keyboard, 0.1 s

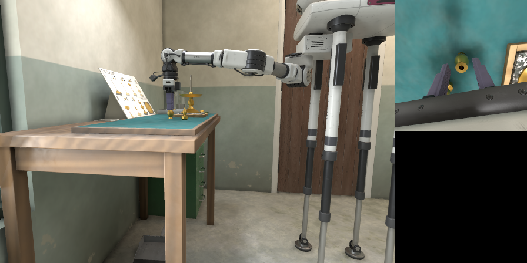R -124 20 1058, -1 100 0, 4 0 100, 42. Base. Camera 894, 0 12 99, 100 0 0

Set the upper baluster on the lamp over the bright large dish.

> f7
